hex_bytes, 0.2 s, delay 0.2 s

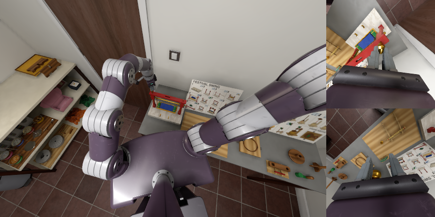R 419 573 168, -1 100 0, -73 -1 68, 46. L -84 653 509, 7 100 4, -36 -1 93, 15. Base. Camera 984, 0 89 46, 100 0 0

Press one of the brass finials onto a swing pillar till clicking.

7FB8047FF80080080081F803806833800800800FF3800800800
